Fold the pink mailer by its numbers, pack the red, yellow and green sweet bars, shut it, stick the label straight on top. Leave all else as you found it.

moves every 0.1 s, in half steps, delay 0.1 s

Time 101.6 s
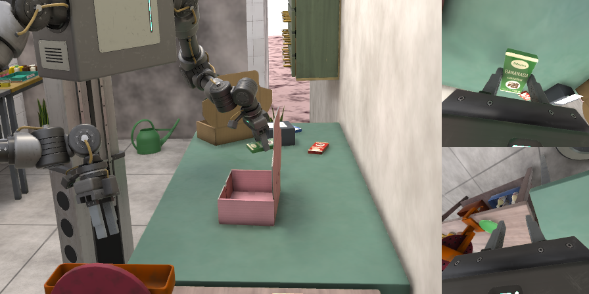C518 R432637516522591465528529592044e349581506 L528641682526593525465485593052e475580728

L431500400489520511500
L446498395490520507500
L458498387488522505500
L475498382488526501500
L491498381486532497500
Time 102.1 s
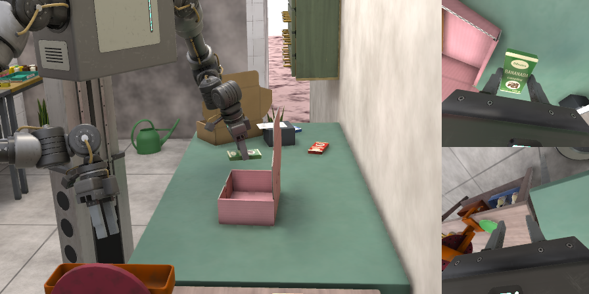C518 R432637516522591465528529592044e349581506 L512641657522597513483491598052e483583724

L524496391488544493500
L549498407488550491500
L552518425492536494500
L540544438496518498500
L522572461
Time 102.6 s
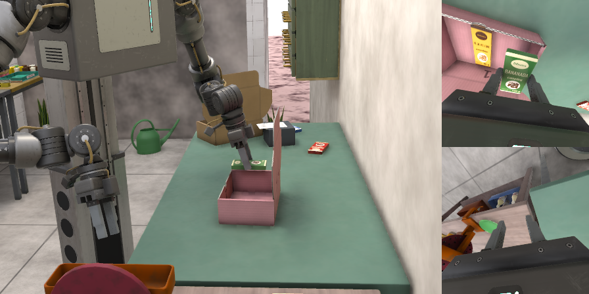C518 R432637516522591465528529592044e349581506 L517642633527596496515500599052e484593710

L511586483
L502586498500500498500
L502572502
L502552504
L502534502
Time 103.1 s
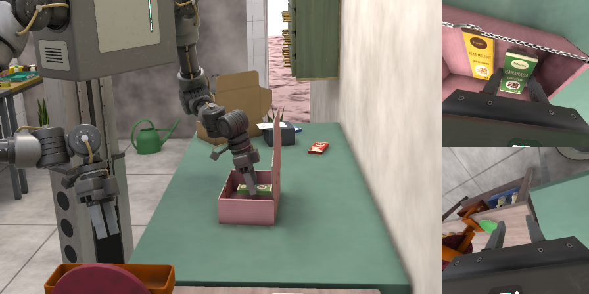C518 R432637516522591465528529592044e349581506 L520660628527596495517500598052e472600699

L502514500
L500504500
hold
hold
hold
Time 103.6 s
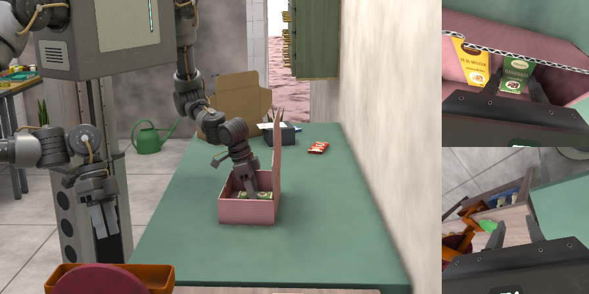C518 R432637516522591465528529592044e349581506 L520665628528596495517500598052e469601698

L500500500500500500524
hold
hold
hold
hold
hold
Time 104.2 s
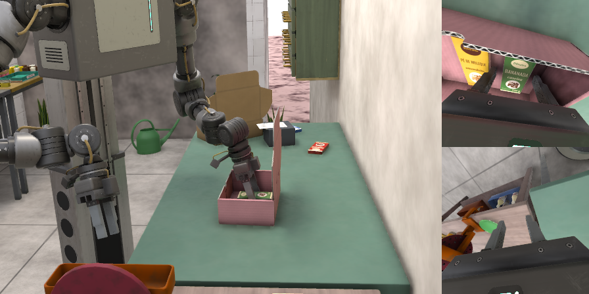C518 R432637516522591465528529592044e349581506 L520665628528596495517500598076e469601698

L500498500
L498484500
L496464500
L494436502
L490416501
L486404505504506504500
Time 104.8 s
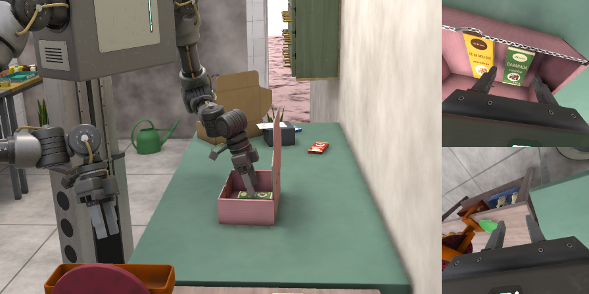C518 R432637516522591465528529592044e349581506 L519656628528596495517500598076e475599701

L483410511506508508500
L480440531508488504500
L481474557510466499500
L497498588512464495500
L514502609510476495500
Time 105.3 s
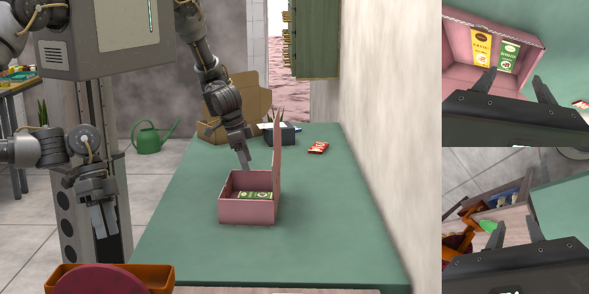C518 R432637515522591465528529592044e349581506 L515641636527596504506494600076e491592709

L526502616510484493500
L530500616511484489500
L540500610509480486500
L552502607507474484500
L563502600507470482500
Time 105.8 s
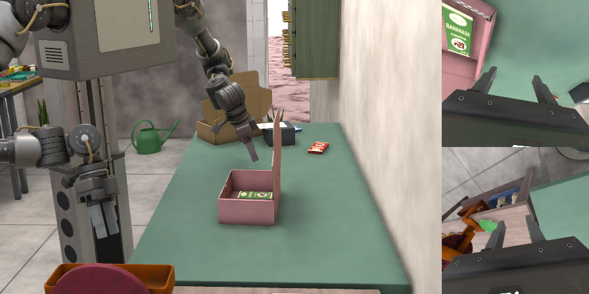C518 R432637516522591465528529592044e349581506 L522641664533593516489487598076e493576727

L573502596507466478500
L577504590505462478500
L581504589503460478500
L583504587501458478500
L585502589499458478500
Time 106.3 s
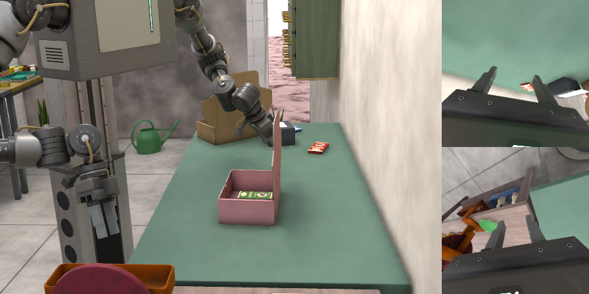C518 R432637516522591465528529592044e349581506 L540642687541586531457488589076e488572733

L583504589497458480500
L581504591495458484500
L581504591495458486500
L581506591493458490500
L581506587492460494500
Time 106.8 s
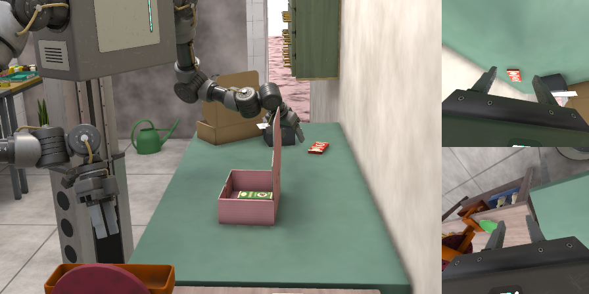C518 R432637516522591465528529592044e349581506 L561642710539581543427499568076e470592715

L579506587490462497500
L579504585488466501500
L574506578486470505500
L559504559485480511500
L540502538487488515500
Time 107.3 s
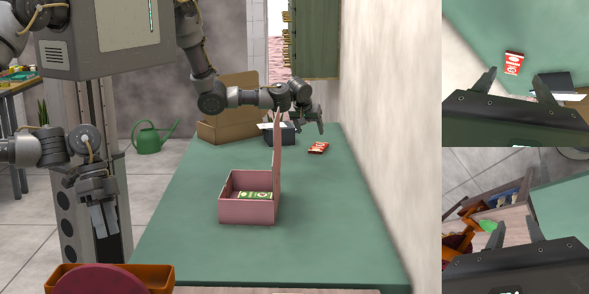C518 R432637516522591465528529592044e349581506 L580644731525586545410504543076e488599697

L519502515491496512500
L506500504
hold
hold
hold
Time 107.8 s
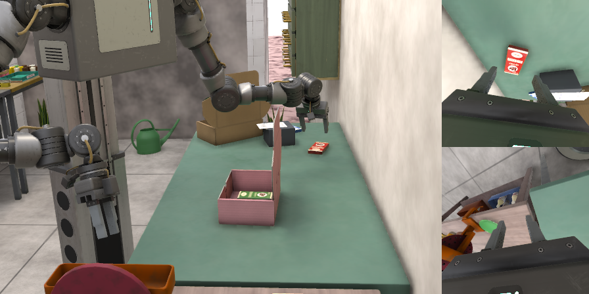C518 R432637516522591465528529592044e349581506 L583644734518589541409500541076e499596695

L506514508500500500492
L511532521
L518558539
L523574551500502500500
L521576549
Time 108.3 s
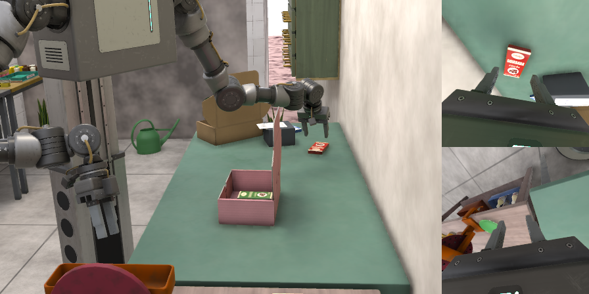C518 R432637516522591465528529592044e349581506 L586652740518589541409500541068e502595694

L518568539
L511548523
L505530512
L500514504
hold
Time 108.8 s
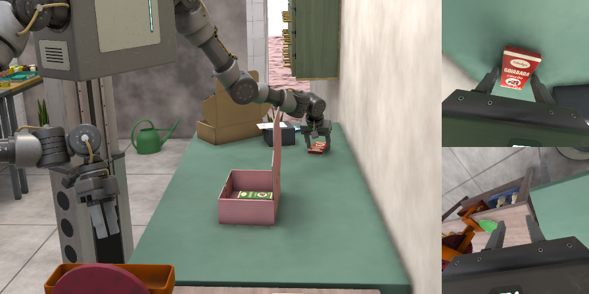C518 R432637516522591465528529592044e349581506 L589665747518589541409500541068e513590693

hold
L500500500
hold
L500500500500500500497
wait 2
L500500500500500500497
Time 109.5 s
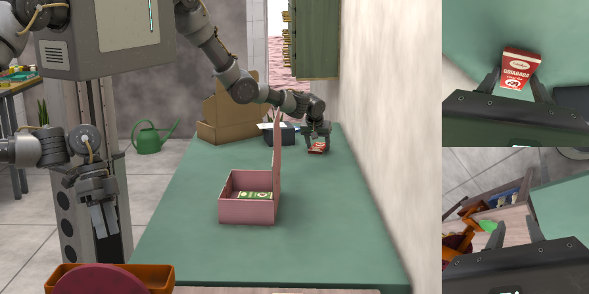C518 R432637516522591465528529592044e349581506 L589665747519589541409500541065e513590693

hold
L500498500500500500497
hold
L500500500500500500497
hold
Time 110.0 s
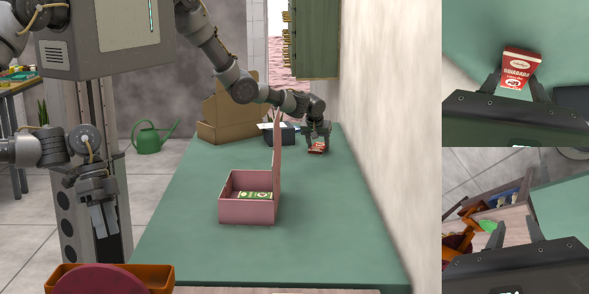C518 R432637516522591465528529592044e349581506 L589665747519589541409500541059e513590693

L500500500500500500497
hold
hold
L500500500500500500497
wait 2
L500490500
L500478500
L500460500508492496500
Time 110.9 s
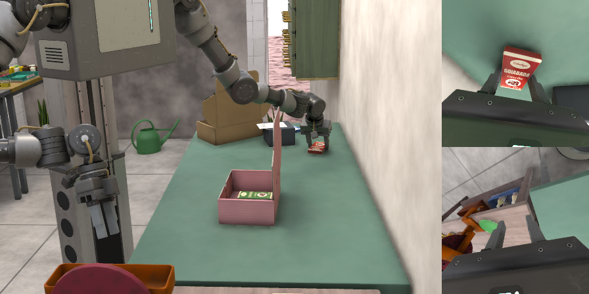C518 R432637516522591465528529592044e349581506 L589664747519589541409500541056e513590693

L500444500516486493500
L500424500523482491500
L498412498521486491500
L485410483521496491500e450506543
L470420464520510495500
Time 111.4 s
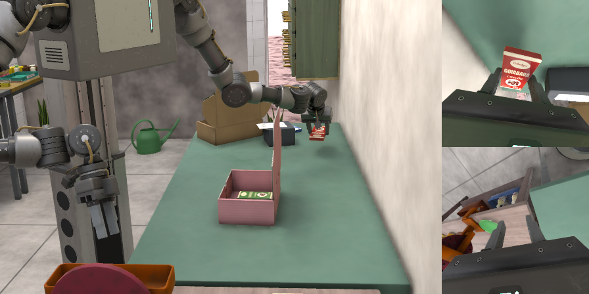C518 R432637516522591465528529592044e349581506 L589647746519581555405501532056e507592695

L447450439520528499500
L434478422520542503500
L425500414518550507500
L425502412518556509500
L425504412515560511500
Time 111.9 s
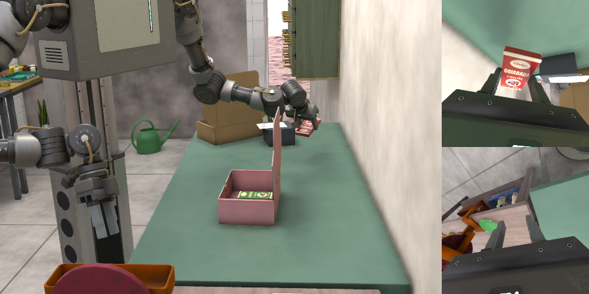C518 R432637516522591465528529592044e349581506 L575638729536572559419493558056e486592711

L423506410515564513500e451446579
L425504412513566515500e472442575
L425504410513570517500e482442565
L425504410513572519500e483450551
L425502410511572519500e486452543
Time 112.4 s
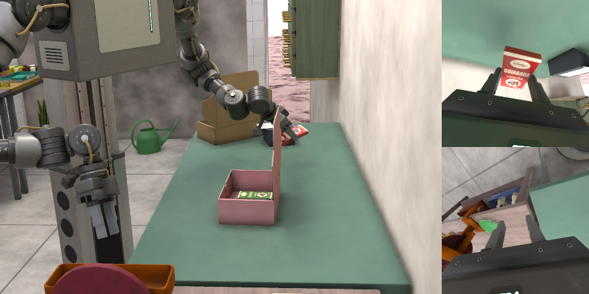C518 R432637516522591465528529592044e349582506 L556640707556572541463477590056e475580729

L425502410509572521500
L425502410507572520500
L425504410505572520500
L425504410503572520500
L425502408501570520500
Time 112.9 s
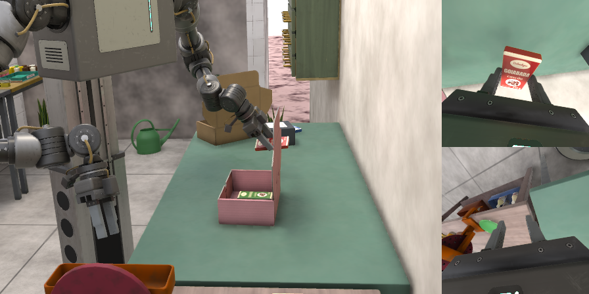C518 R432637516522591465528529592044e349581506 L537640685559580510525470592056e473569739

L427502406499568520500e565454520
L429502402497568520500
L435502400497570520500
L444498393495574522500
L456496391495576522500
